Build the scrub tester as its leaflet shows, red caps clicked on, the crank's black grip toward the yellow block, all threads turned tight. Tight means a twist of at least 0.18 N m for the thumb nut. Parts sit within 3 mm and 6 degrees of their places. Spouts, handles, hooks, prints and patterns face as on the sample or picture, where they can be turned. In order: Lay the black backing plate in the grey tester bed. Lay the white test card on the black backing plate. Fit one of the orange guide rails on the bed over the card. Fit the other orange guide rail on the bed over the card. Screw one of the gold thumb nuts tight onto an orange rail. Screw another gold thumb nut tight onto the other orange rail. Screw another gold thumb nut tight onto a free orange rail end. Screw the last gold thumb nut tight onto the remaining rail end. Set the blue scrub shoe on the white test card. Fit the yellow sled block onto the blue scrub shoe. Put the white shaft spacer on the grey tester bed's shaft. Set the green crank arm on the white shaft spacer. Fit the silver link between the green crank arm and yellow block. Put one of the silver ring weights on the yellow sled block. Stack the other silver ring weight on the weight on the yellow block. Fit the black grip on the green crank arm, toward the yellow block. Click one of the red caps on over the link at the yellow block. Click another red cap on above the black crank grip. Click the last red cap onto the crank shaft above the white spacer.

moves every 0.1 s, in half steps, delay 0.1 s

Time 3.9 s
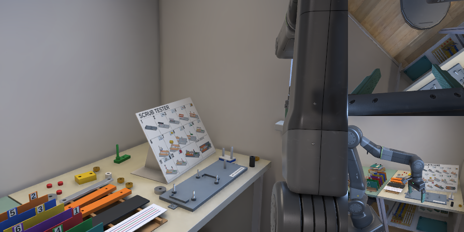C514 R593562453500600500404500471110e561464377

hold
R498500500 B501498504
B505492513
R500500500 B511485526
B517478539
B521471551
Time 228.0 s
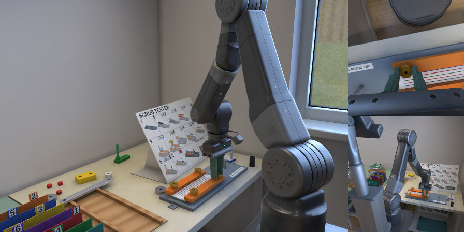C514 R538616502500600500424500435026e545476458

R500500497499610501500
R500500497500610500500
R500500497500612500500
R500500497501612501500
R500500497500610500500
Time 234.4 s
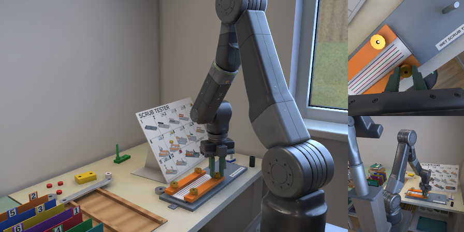C514 R538616501500600500595500530024e545476458

R499498499500610500500
R500498497500610500500
R500498497501610501500
R500498497500610500500
R500498497500610500500
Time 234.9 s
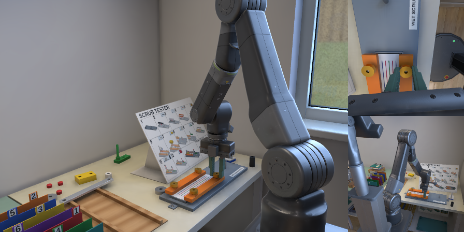C514 R538616501500600500579500439024e545476458

R500498497500610500500
R500498497500610500500
R500498497500610500500
R500498497500612500500
R500498497500612500500
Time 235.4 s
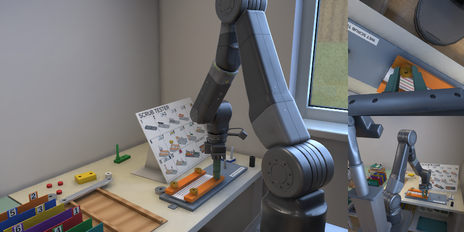C514 R538616502500600500487500401024e545476458

R500498497500610500500
R500498497500610500500
R500498497500610500500
R500500497500610500500
R500498497500610500500
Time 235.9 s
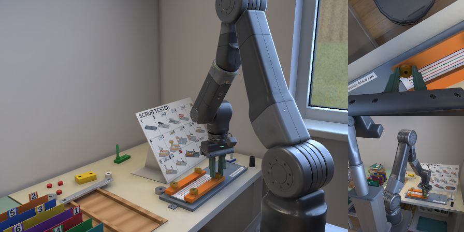C514 R538616502500600500408500461024e545476458

R500498497500610500500
R500498497500610500500
R499498496500610500500
R499498496500610500500
R499500496499612501500
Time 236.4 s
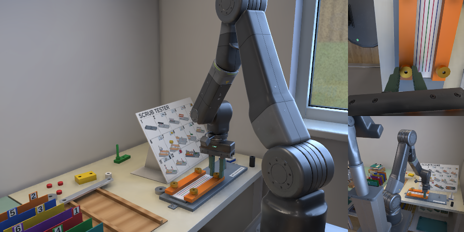C514 R538616502500600500420500560024e545476458

R499498496499612501500
R499498496500610500500
R500498497500610500500
R500498497499610501500
R499498499500610500500
